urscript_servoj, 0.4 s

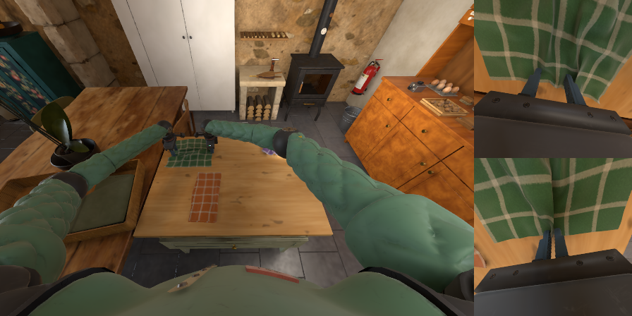R joints 66 -1 -94 49 73 -71 -42, 877 169 794, 0 0 -100, 99 10 0, 9. L joints 47 41 -60 70 61 -78 -65, 866 418 793, 0 0 -100, -100 -3 0, 45. Torso joints 855. Base. Head 0 50. Camera 144 6 1609, 64 0 -77, 0 -100 0
servoj([1.1480, -0.0215, -1.6492, 0.8557, 1.2785, -1.2398, -0.7305]) # right
rq_move(235) # right
servoj([0.8244, 0.7240, -1.0525, 1.2263, 1.0612, -1.3609, -1.1294]) # left
rq_move(151) # left
set_torso([0.855])
set_base([0.000, 0.000, 0.0000])
set_head([-0.0015, 0.8715])

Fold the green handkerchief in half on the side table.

servoj([1.1479, -0.0218, -1.6494, 0.8547, 1.2781, -1.2393, -0.7305]) # right
rq_move(238) # right
servoj([0.8102, 0.7389, -1.0510, 1.2549, 1.0609, -1.3601, -1.1174]) # left
rq_move(119) # left
set_base([0.000, 0.000, 0.0001])
